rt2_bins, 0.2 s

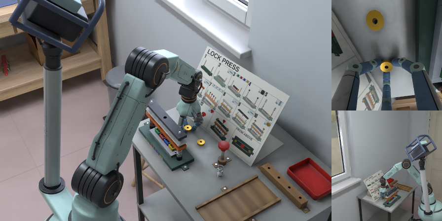R 455 172 819, 0 0 -100, -68 73 0, 28, tips 0 -23 147, 19 11 146, -19 11 147. Base. Camera -353 -783 1990, 45 61 -65, 81 -59 0

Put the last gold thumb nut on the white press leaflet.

0 127 128 146 128 128 106 143 128 114 128 140 135 128 115 136 127 128 128 128
